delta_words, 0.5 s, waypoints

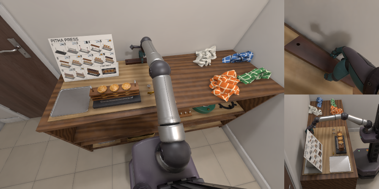R -5 562 840, 0 100 0, -17 0 99, 67, tips 15 6 125, 24 88 126, 7 88 126, -10 40 66, -21 39 60. Base. Camera 599, 0 80 61, 100 0 0

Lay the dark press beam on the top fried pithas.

R down 6 close 18t500508500i500493500m500492500r500500500l500500500 B500500500
